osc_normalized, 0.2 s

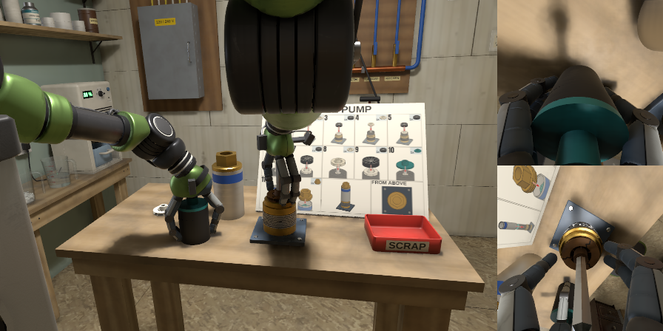R 532 -171 902, 0 0 -100, -85 -52 0, 70, tips 0 -44 145, 12 43 147, -12 43 147. L 486 16 821, 0 0 -100, 40 -92 0, 60, tips 0 38 145, 12 -39 147, -12 -38 147. Base. Camera -172 -237 1177, 94 18 -29, 17 -98 -4

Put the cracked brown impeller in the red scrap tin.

[0.006, -0.002, 0.001, 0.000, 0.000, 0.000, -0.11, 0.000, 0.000, 0.000, 0.000, 0.000, 0.000, 0.000, 0.000, 0.000, 0.004, -0.007, -0.003, 0.000, 0.000, 0.000, 0.28, 0.000, 0.000, 0.000, 0.000, 0.000, 0.000, 0.000, 0.000, 0.000, 0.000, 0.000, 0.000]
